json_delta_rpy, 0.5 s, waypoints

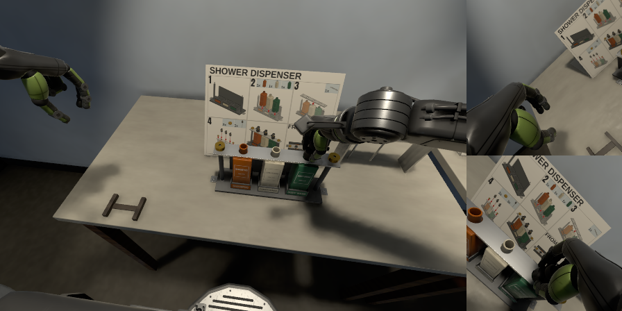R 457 -142 182, 0 0 -100, 99 17 0, 23, tips 15 27 124, 22 65 125, 4 66 125, -12 59 122, -28 61 109. L 398 380 309, 0 -1 -100, -99 17 0, 33, tips 15 -23 125, 23 -71 125, 7 -71 125, -10 -40 66, -21 -39 59. Base. Head 7 50. Camera 98 10 571, 64 8 -77, 12 -99 0

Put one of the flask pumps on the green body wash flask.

{"right": {"position": {"x": 2.4, "y": 1.1, "z": -1.2}, "rotation": {"roll": 0.1, "pitch": -0.4, "yaw": -60.2}, "grip": 0.09, "thumb": {"thumb_x": 2.9, "thumb_y": 24.1, "thumb_z": -8.1}, "index": {"index_x": -1.2, "index_y": -14.2, "index_z": -4.7}, "middle": {"middle_x": -0.1, "middle_y": -8.9, "middle_z": -2.8}, "ring": {"ring_x": 0.0, "ring_y": -0.1, "ring_z": 0.0}, "little": {"little_x": 0.1, "little_y": 0.0, "little_z": 0.0}}, "left": {"position": {"x": 0.3, "y": 0.6, "z": -0.4}, "thumb": {"thumb_x": -0.1, "thumb_y": -0.1, "thumb_z": 0.0}, "ring": {"ring_x": -0.1, "ring_y": 0.1, "ring_z": -0.1}, "little": {"little_x": -0.3, "little_y": 0.0, "little_z": -0.6}}, "base": {"forward": -0.1, "left": 0.0, "turn_left": 0.0}}
